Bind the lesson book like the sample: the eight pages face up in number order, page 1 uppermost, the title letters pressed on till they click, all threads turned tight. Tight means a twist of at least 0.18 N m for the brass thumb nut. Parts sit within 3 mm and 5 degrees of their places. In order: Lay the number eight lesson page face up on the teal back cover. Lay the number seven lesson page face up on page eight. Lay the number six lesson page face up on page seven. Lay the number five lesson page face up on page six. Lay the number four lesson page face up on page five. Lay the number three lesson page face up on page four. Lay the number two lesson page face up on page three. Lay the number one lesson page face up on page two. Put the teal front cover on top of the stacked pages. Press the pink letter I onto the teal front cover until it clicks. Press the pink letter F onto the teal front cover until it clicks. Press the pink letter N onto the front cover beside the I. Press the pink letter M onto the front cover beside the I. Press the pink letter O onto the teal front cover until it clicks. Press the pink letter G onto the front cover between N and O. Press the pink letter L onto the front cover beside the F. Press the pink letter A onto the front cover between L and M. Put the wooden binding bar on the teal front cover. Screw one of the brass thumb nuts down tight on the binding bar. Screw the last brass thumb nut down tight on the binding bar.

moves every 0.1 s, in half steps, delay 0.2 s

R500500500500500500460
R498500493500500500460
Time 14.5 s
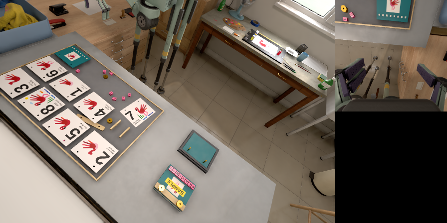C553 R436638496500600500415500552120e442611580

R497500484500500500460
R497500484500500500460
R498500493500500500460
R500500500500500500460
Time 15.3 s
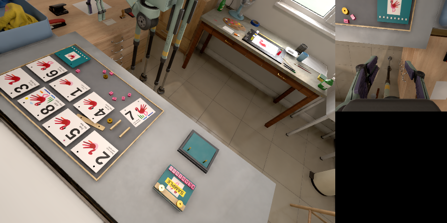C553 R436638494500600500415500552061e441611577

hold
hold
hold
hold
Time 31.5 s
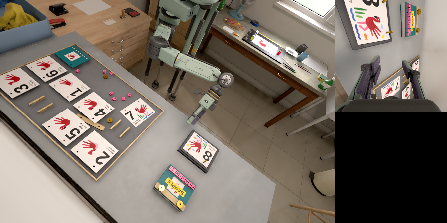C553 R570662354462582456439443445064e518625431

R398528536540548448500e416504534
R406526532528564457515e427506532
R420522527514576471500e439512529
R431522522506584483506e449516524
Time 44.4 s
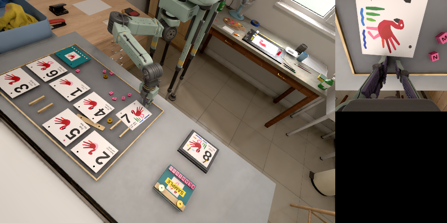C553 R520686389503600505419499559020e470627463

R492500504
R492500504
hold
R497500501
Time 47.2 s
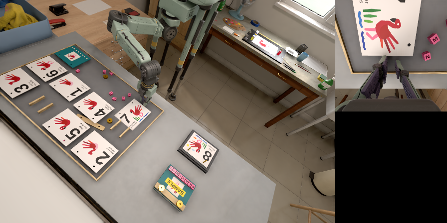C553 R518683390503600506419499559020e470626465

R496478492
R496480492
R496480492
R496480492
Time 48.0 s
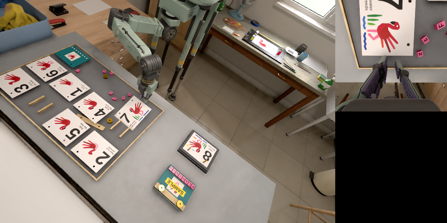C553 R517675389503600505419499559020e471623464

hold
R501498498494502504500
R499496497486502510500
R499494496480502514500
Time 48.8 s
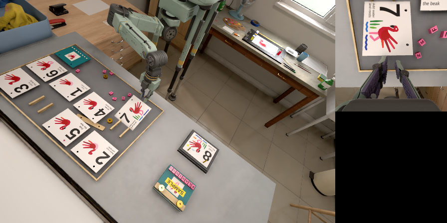C553 R517674389490599490421499561020e470619468

R494494494472504520500
R494494494471504522500
R493494491473504522500
R496492492473502522500
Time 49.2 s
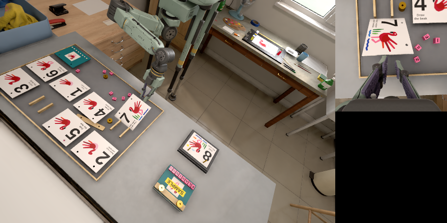C553 R516672388475592471422499563020e469614472

R498494495474502519500
R498494495474502519500
R494494492476502519500
R495494490476502519500
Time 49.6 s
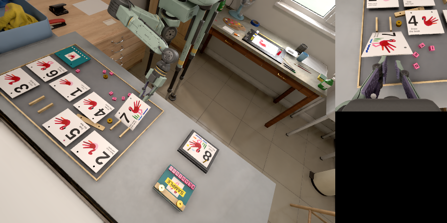C553 R515670386461580455424499565020e471610472

R494494492479504516500
R496496494485502512500
R496498494
hold
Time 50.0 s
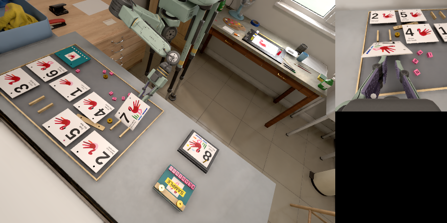C553 R514669385451568445425500566020e473608471

hold
hold
R501500498501502504500
R499502497500504511500e510510478
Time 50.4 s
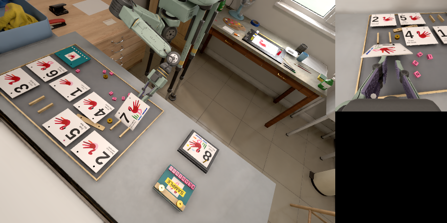C553 R514669384451567445425500566020e473608471

R499504496500504513500e509518474
R497506497501504515500e510520472
R497504497503506520500e518522462
R501502498507508524500e522524457
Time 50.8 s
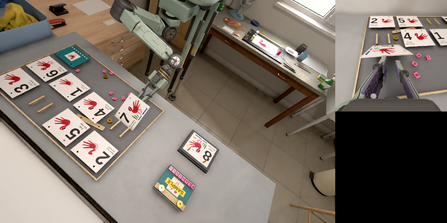C553 R513670383444563446427493568020e475611466

R501502498508508526500
R500500500510508527500
R500496500512506526500
R500496500517506523500
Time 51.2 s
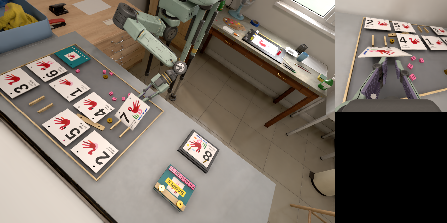C553 R513670383430554453434476571020e481613457

R499496502520504522500
R499498502522504523500
R499496502522498521500
R498496499526494518500e522484491
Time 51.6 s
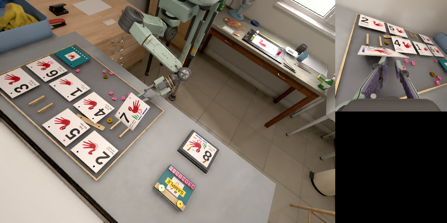C553 R513670383421548462441456568020e488612451

R496494501527490514500
R497494501528486512500
R497494501528486512500
R496494501528486512500
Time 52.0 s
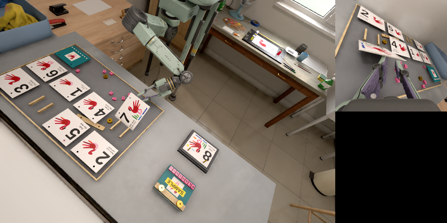C553 R513668384418546466443436551020e492609450

R496494499528486512500
R496494499528484512500
R498494499528484512500e509480505
R498494499528484512500
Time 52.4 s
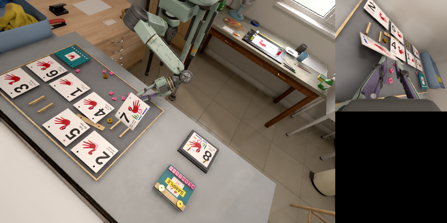C553 R512667383418546466445423531020e492606451

R498494499528482512500
R496494499526482509500e490498509
R494494498526482509500e483510507
R495494496526482509500
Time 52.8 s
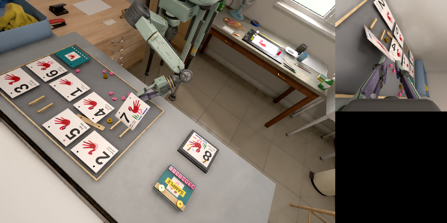C553 R511666383418546465448415511020e493603452

R497494497525480509500
R497494497523478508500e483502513
R495498496516476502500e463516521
R492500497510474495500e447526530
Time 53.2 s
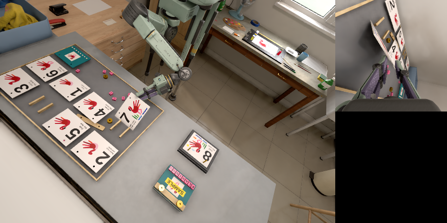C553 R511665383421547462454412488020e490604454

R492500497506470494500e440530538
R492500497506470494500e442534539
R492500497505472491500e443538541
R493500495503474491500e450526544
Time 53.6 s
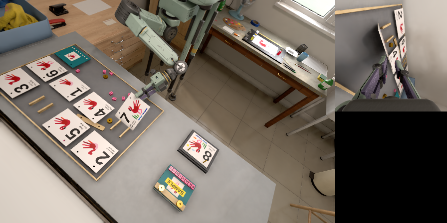C553 R509665382432553450454415472020e478610462

R493500495503474491500e455518548
R495500496505474491500e456528546
R495500496509478493500e463540532
R495500496513480494500
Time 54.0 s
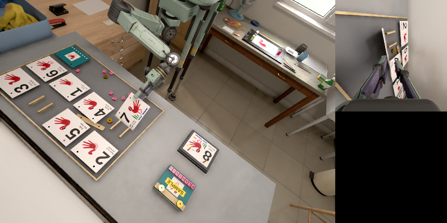C553 R508665381446559440455420461020e469616471

R497498497516484497500
R499498497515486499500
R499498497511490500500
hold
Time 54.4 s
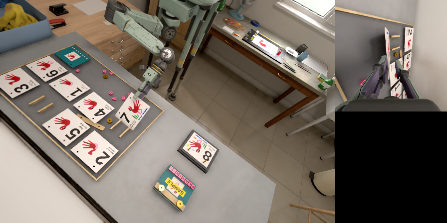C553 R507664381455567441459426447020e465619475

hold
hold
R502502501500500500496
R502504501500500500490
R501504503
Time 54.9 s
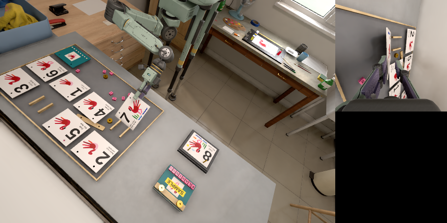C553 R507664380457568441460427445020e465619476

R503504503
hold
hold
hold
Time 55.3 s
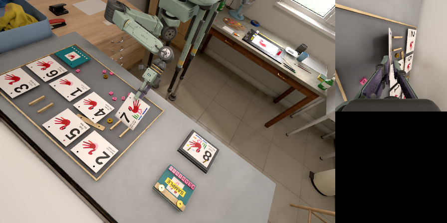C553 R508665381457568441460427445010e465619475

R500500500500500500490
hold
hold
hold
hold
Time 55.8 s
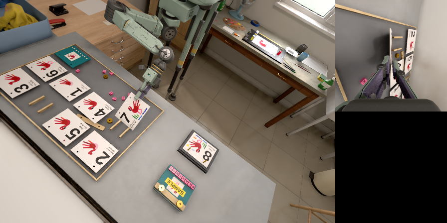C553 R508665381457568441460427445002e465619475

hold
hold
hold
R498478499500494500500
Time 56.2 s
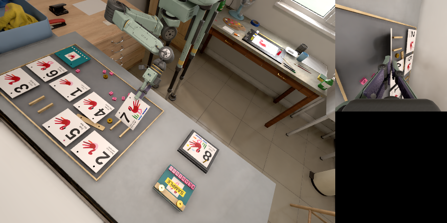C553 R508665381457568441460427445002e465619475

R494456498500486500500
R484456492500474500500
R474474484497464501500
R468490478496458501500
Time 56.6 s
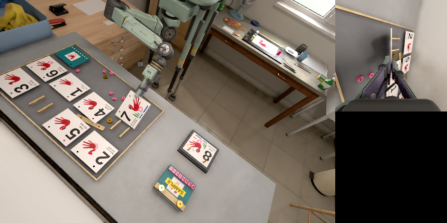C553 R506659380463568437465427441002e463618480

R468498478494456500500e467540563
R468504476494456500500e470542560
R466506475493456502500
R464510477491456501500
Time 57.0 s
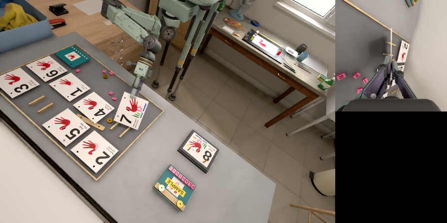C553 R499658375486566426487425436002e456626493

R464512477490456499500
R464516475488458498500
R464516475488458498500
R463518474485458499500
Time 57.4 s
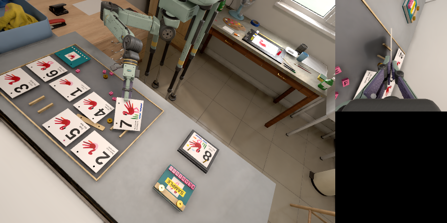C553 R492660371508561421504421439002e453638501

R466518475484460498500
R473526480486470497500
R481530487490478499500e506558496
R491520495494488500500e503528497
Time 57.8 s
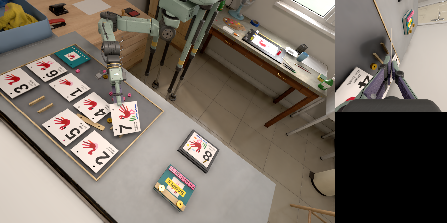C553 R485665365532552421518414451002e452654501

Re501508498
hold
R500498500
hold
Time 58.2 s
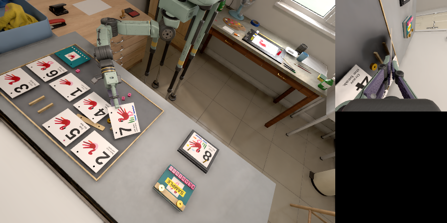C553 R484667365535550421520414454002e453658501

hold
R501512498
R502524494
R502532494502500501500
R501532498506500502500
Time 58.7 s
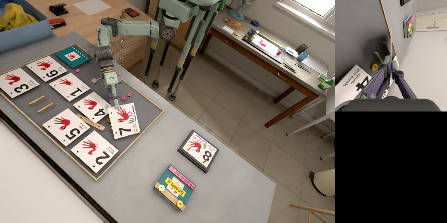C553 R484670364535550421520413454002e453659501

R500534500509500503500
R500536500511500504500
R501534498513500507500e500482487
R500532500514500507500e500478489
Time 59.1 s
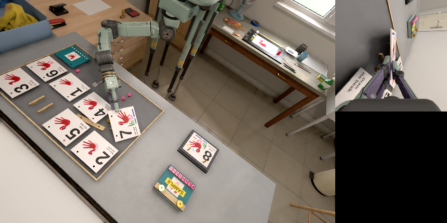C553 R484675364534553423521415451003e453661500

R500530500516500508500e500474481
R501530498517500506500e502476477
R501530496517500506500
R501528498515500505510
